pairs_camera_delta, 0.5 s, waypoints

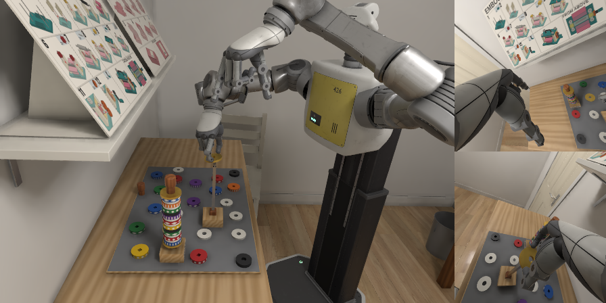R -39 17 982, 9 90 43, -34 43 -84, 31, tips 14 18 124, 17 80 123, 7 48 68, -11 46 61. L 30 -122 666, -5 90 44, 92 -14 38, 74, tips 9 10 133, 16 -112 134, 7 -47 80, -11 -43 71. Base. Camera 1569, 5 -90 -44

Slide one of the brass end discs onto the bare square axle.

R: position x=+5 y=+16 z=+5 rotation rx=+0.5 ry=-1.2 rz=+1.8 grip=-15 thumb thumb_x=+1 thumb_y=+12 thumb_z=-2 index index_x=+2 index_y=-12 index_z=-4 middle middle_x=+0 middle_y=+0 middle_z=+0 ring ring_x=+0 ring_y=+0 ring_z=+1 | L: position x=-1 y=+0 z=+0 grip=+1 thumb thumb_x=+0 thumb_y=+0 thumb_z=+0 index index_x=+1 index_y=+0 index_z=+1 middle middle_x=+0 middle_y=+0 middle_z=+1 ring ring_x=+0 ring_y=+0 ring_z=+0 | base forward=+0 left=+0 turn_left=+0.0
